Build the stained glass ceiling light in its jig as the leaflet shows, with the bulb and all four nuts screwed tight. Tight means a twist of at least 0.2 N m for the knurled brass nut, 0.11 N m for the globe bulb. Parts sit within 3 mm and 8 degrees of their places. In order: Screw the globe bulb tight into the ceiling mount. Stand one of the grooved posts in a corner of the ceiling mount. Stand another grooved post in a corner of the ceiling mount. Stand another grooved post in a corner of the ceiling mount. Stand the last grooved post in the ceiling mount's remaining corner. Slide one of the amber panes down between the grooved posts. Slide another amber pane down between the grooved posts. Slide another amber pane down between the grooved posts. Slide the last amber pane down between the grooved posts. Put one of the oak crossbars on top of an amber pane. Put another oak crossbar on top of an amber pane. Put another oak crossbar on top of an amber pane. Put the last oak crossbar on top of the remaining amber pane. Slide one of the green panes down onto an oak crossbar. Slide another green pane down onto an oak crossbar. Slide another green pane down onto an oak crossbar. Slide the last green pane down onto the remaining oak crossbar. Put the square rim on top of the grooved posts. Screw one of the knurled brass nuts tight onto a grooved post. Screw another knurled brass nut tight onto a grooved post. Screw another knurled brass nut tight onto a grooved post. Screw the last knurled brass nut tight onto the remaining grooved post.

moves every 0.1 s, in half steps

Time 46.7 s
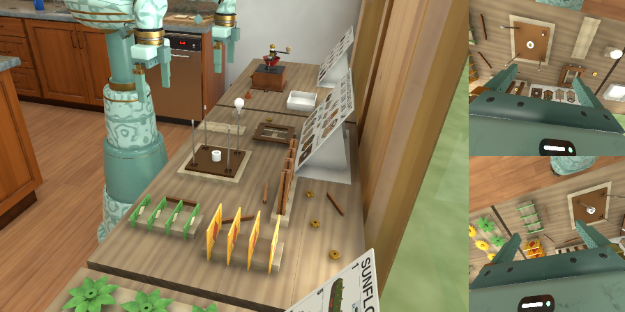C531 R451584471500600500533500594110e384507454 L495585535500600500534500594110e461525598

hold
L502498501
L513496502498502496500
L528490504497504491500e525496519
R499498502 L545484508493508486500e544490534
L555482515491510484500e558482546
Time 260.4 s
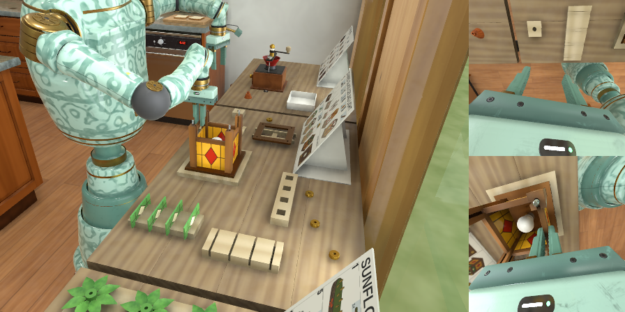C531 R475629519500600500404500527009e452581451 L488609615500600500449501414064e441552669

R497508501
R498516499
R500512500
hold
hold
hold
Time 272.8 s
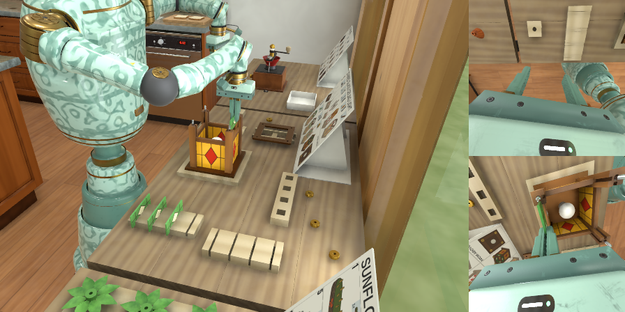C531 R504620511500600500404500527003e456574457 L488609615500600500449501414064e441553669

R500534500501500498500
R500534500
R498526499
R498516499
hold
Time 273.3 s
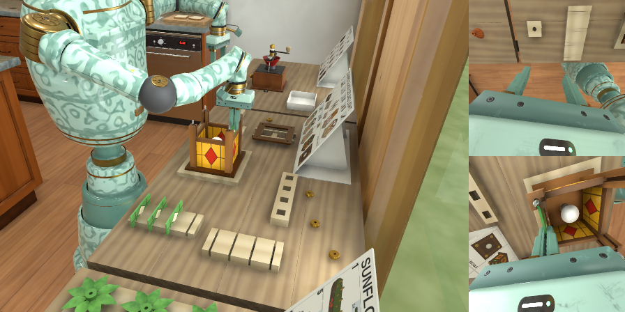C531 R504628511501600500404500527003e455579457 L488609615501600500449501414064e441553669

hold
hold
R500504500500500500521
hold
hold
hold
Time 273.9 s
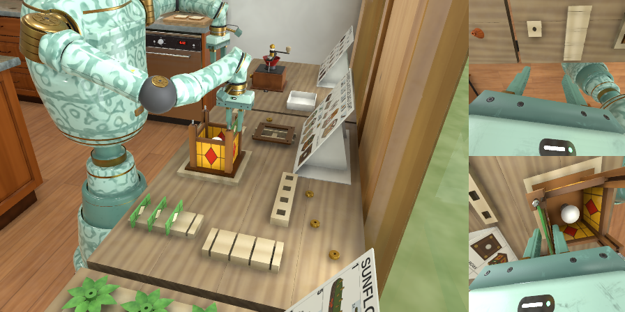C531 R504629511501600500404500527024e455579458 L488609615500600500449501414064e441553669

hold
hold
R500480500
R498460499e505484496
R496438495
R490422486
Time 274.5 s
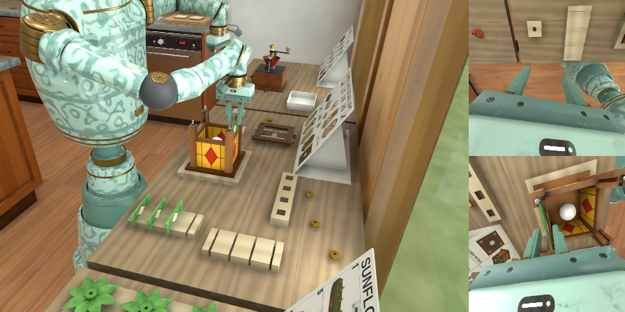C531 R504621511501600500404501527024e456575456 L488609615500600500449501414064e441553669

R476430457
R459452424
R444482400
R438506388e438510396
R437522386e425526404
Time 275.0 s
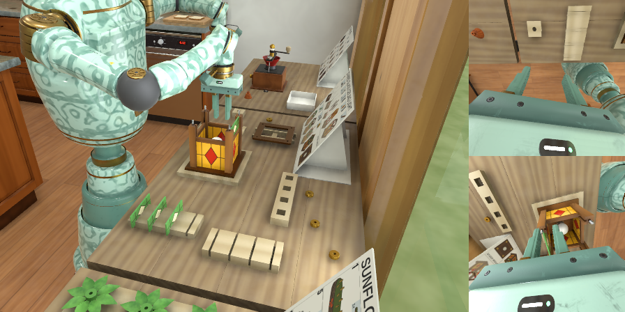C531 R492611490502600500404502527024e447569434 L488609615500600500449501414064e441553669

R437534386
R438544388
R438552391
R440558395
R444564400
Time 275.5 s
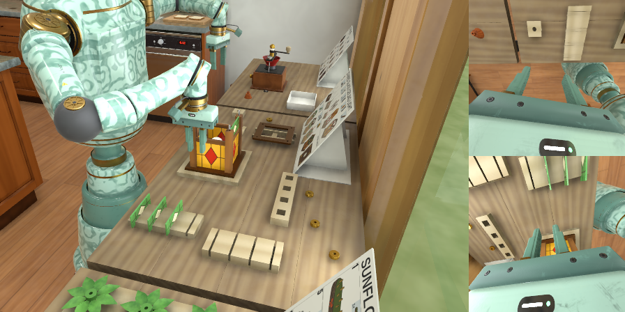C531 R475623460501600501404501527024e420577413 L488609615500600500449501414064e441553669

R446574404
R451580412
R461582428e430526489
R473578451
R485562473497502501500
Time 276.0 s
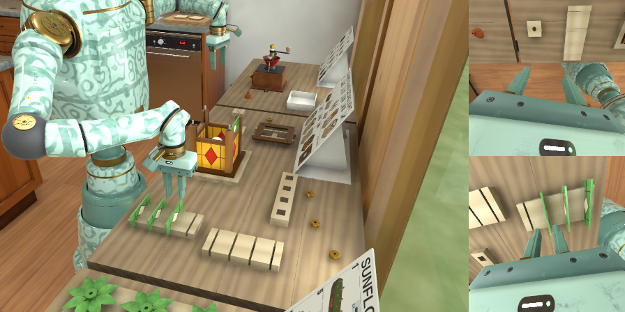C531 R464645439500600501404500527024e399584408 L488609615500600500449501414064e441553669

R493542488
R498522499
hold
hold
hold
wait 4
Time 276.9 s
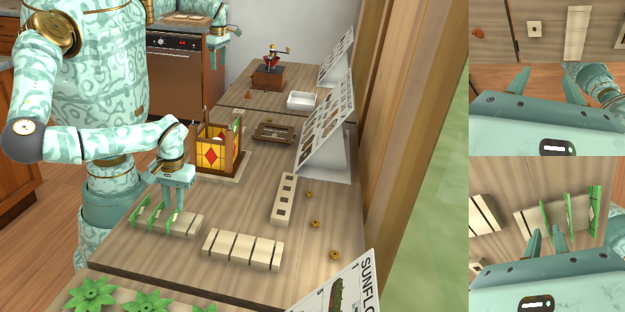C531 R463651438500600499404500528024e398586409 L488609615500600500449501414064e441553669

hold
hold
R498516499
R498532499
R499538502503498499500
R500534500
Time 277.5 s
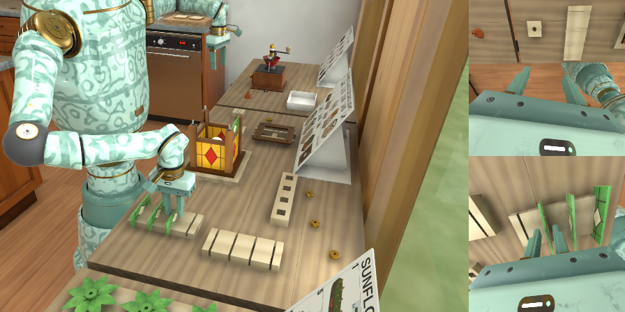C531 R463657438500600501404500527024e397589410 L488609615500600500449501414064e441553669

R498520499
hold
hold
hold
R500500500500500500476
hold
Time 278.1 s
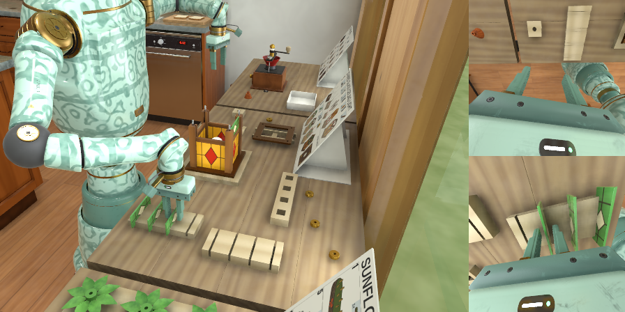C531 R463659438500600501404500527015e397590410 L488609615500600500449501414064e441553669

hold
hold
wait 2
R500482500
R501462503500498500500
R502434508500490500500
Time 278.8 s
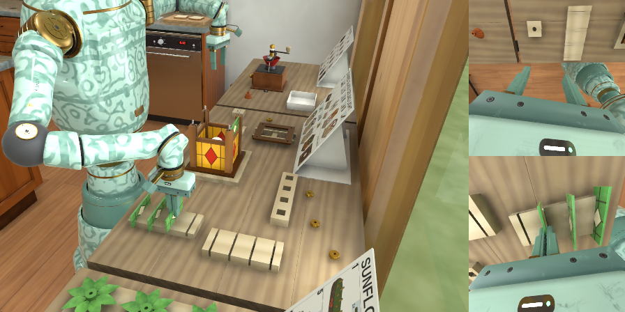C531 R463655438500600500404500527003e397588409 L488609615500600500449501414064e441553669

R505410518500478500500
R511394534500466500500
R518390553502456501500
R524398572501448503500
R530406585499444502500
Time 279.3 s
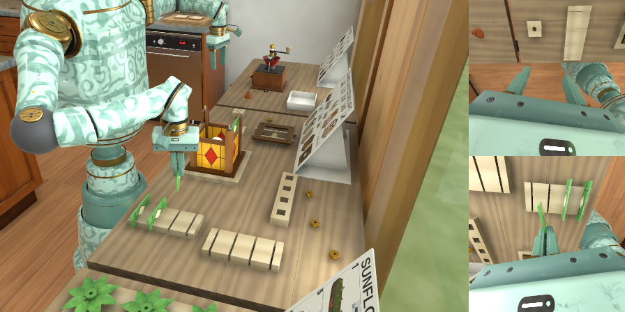C531 R466631447501600501400501498003e407579408 L488609615501600501449501414064e441553669

R531418593500442500500
R534426600502440501500
R535436605502438501500
R538444609500434500500e599480568
R540456613501430498500
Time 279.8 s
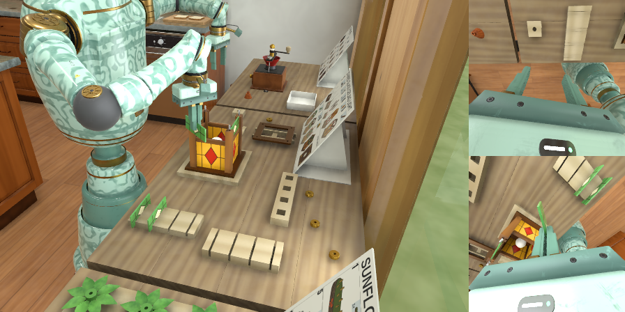C531 R476610474500600500418500443003e434572421 L488609615500600501449501414064e441553669

R540470613501428498500
R533492599501432498500
R525512577501438498500e541518568
R515526546501458498500e517528543
R506530516501480498500e499532519
